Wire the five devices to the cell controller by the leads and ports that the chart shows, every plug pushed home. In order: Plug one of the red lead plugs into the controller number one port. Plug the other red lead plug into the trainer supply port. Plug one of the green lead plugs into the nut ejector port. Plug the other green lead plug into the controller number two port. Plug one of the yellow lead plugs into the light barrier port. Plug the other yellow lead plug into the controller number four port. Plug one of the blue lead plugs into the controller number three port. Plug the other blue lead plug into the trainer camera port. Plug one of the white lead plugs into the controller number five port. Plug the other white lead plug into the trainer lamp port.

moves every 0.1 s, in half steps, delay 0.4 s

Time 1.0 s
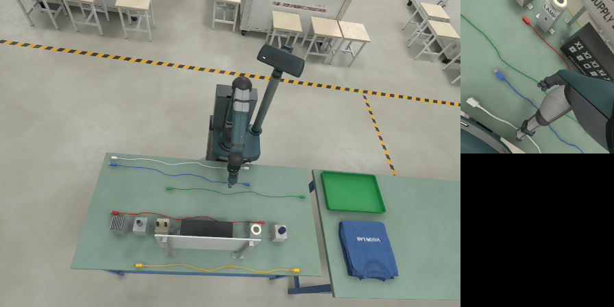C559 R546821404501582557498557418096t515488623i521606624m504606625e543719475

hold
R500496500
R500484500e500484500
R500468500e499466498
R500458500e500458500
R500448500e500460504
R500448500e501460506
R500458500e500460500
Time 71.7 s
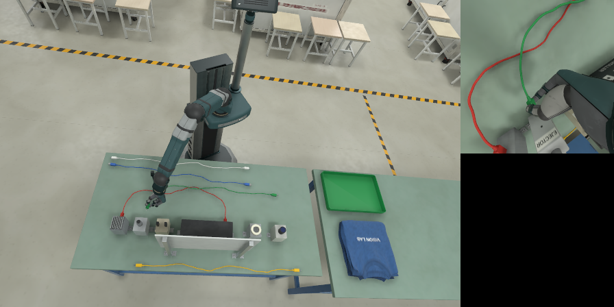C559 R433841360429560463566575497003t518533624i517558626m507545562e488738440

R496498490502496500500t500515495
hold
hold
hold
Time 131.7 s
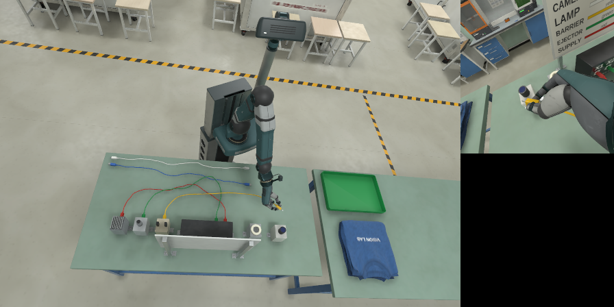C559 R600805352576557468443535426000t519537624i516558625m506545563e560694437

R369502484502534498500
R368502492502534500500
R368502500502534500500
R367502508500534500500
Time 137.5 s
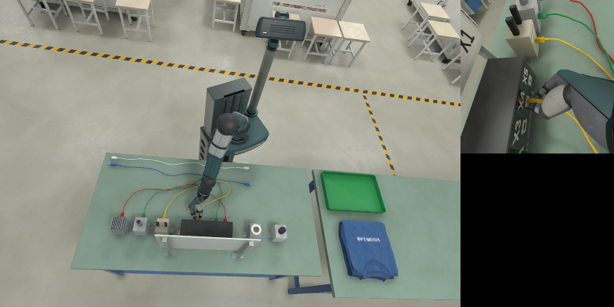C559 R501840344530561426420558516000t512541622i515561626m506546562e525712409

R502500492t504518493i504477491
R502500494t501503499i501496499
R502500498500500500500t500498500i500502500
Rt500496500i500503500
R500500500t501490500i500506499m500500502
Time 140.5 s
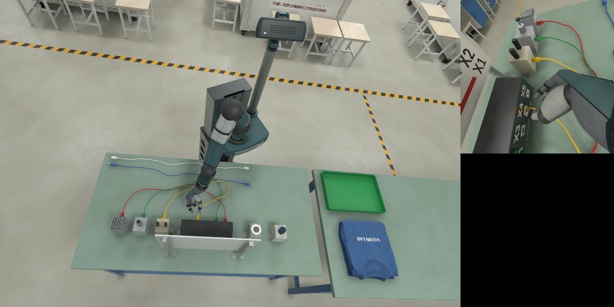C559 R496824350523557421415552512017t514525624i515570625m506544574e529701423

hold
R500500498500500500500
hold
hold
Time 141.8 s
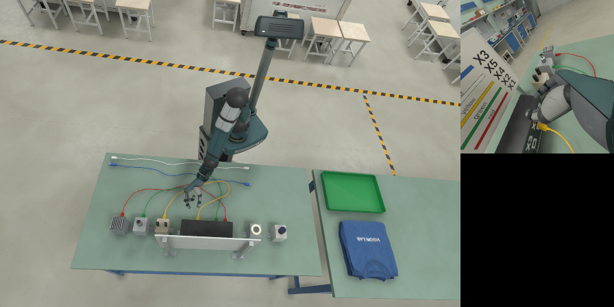C559 R494806351520548415405530494017t514525624i515570625m506544574e533696435

B448497558
B444497563
B440496566
R500498500 B437496571
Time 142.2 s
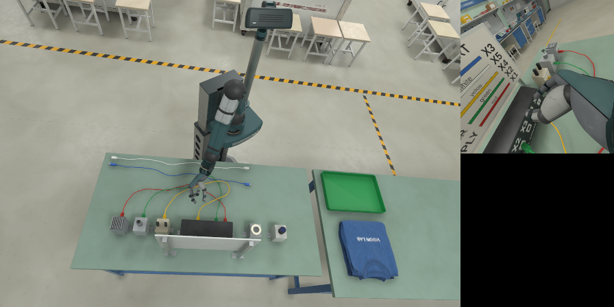C559 R503805361532548418406530481017t514525624i515570625m506544574e528696451

B434495574
B431495576
B429495578
B429495579
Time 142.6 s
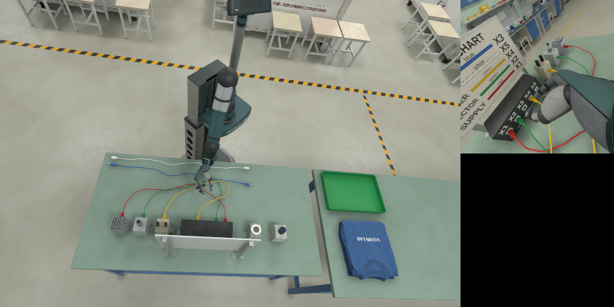C559 R511805374545548425411530465017t514525624i515570625m506544574e521696465

B429494580
B429494579
B430494577
R500500500500500500500 B432495575
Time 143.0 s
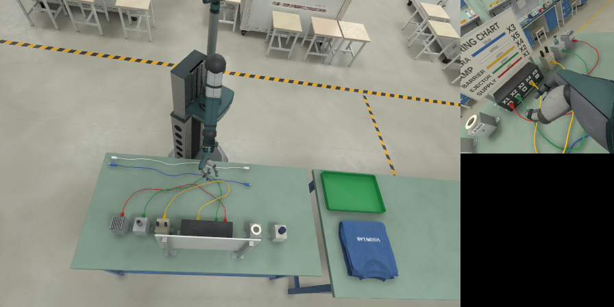C559 R518805396564548440424530443017t514525624i515570625m506544574e501696489

B433495573
B436495570
B440496566
R502502499 B444496561
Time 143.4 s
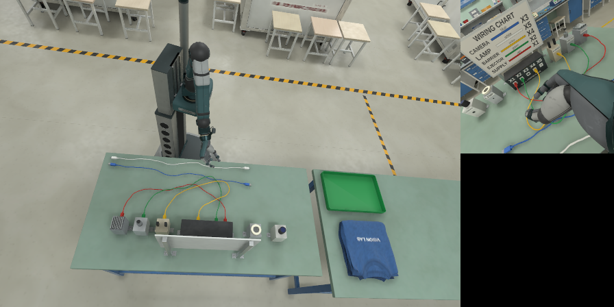C559 R520805416575548455438530428017t514525624i515570625m506544574e486696501

B448496558
B453497552
R500500500 B459497544
B465498538
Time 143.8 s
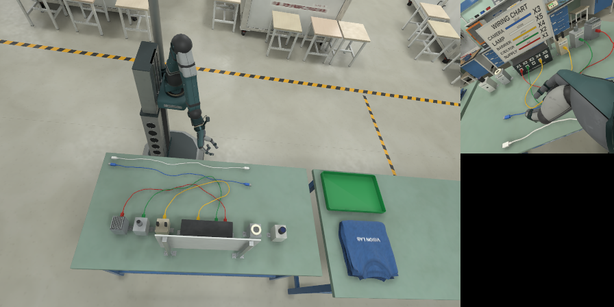C559 R516805435583548473455530416017t514525624i515570625m506544574e465696511

R502500499 B471498530
R501500498 B477499522
B483499515
B490499509
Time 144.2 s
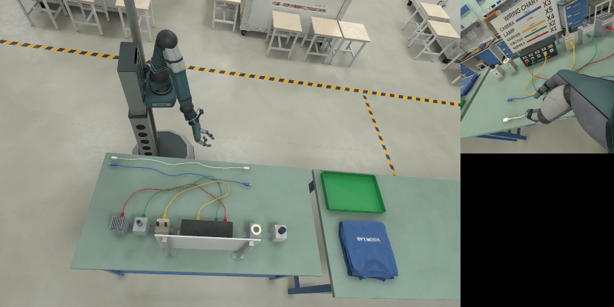C559 R512805449587548487470530409017t514525624i515570625m506544574e448696515

hold
hold
hold
hold
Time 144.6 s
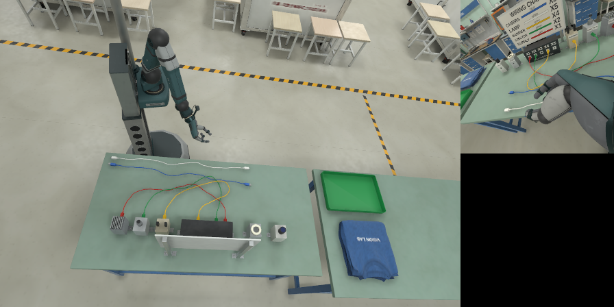C559 R508805455588548494477530407017t514525624i515570625m506544574e440696516

hold
hold
hold
hold
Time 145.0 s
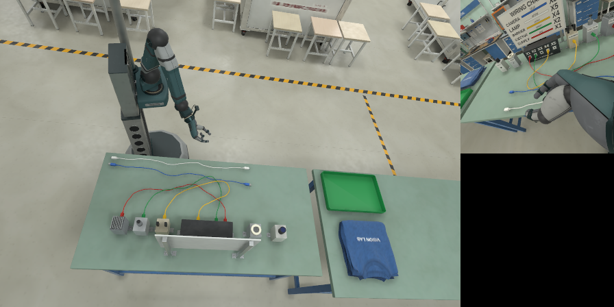C559 R508805455588548494477530407017t514525624i515570625m506544574e439696516

R503502497 B500500500
R518514480496498501500
R538530459492496502500
R556542438490496502500
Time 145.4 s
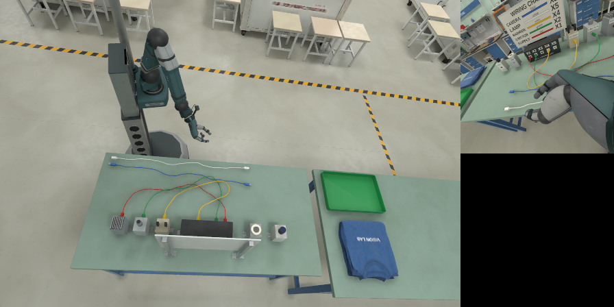C559 R508805455588548495478530407017t514525624i515570625m506544574e439696516

R566546426488494503500
R571548421486494503500
R572544419486494501500
R572542419486494501500
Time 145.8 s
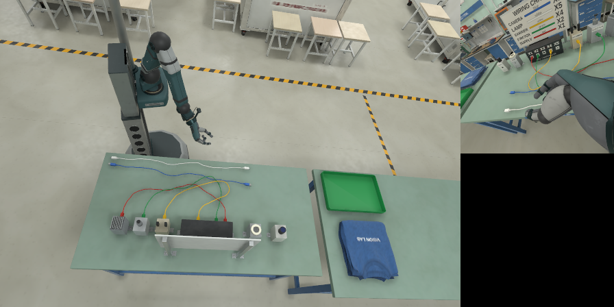C559 R512809451587548495479527406017t514525624i515570625m506544574e444700511

R572542417486494503500
R568546419486494503500
R565554422486496503500
R558560428488496503500
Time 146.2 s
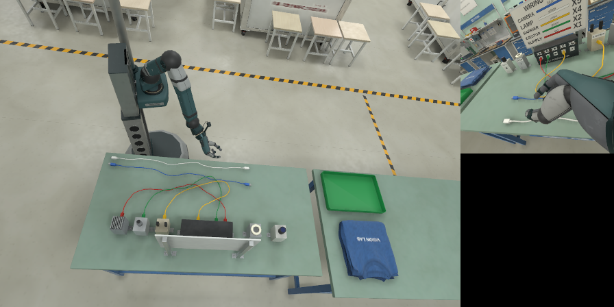C559 R528819434587549494483518403017t514525624i515570625m506544574e457713497

R552560437488496503500
R538548451490498500500
R525536464494500499500
R513520477
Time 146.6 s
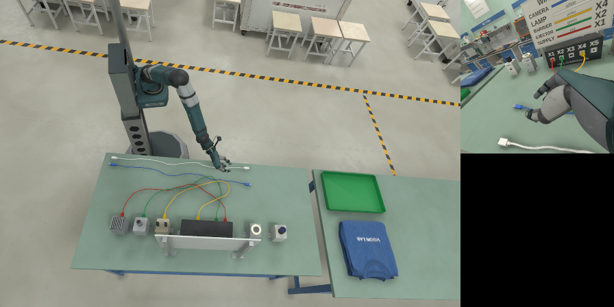C559 R546831415586551493488506401017t514525624i515570625m506544574e468736485

R506508489498500500500
R501502496
hold
R500500498
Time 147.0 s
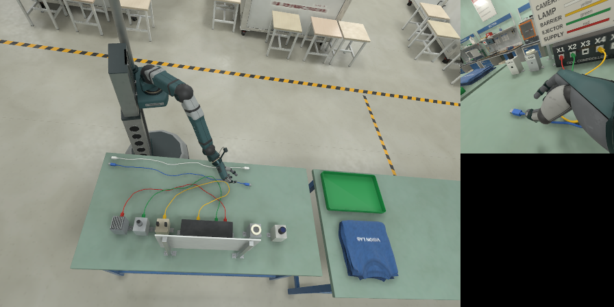C559 R554840407585551492490501401017t514525624i515570625m506544574e472748481

hold
R502502500
R520508500500498500500
R540516497500496500500
R551524497500494500500
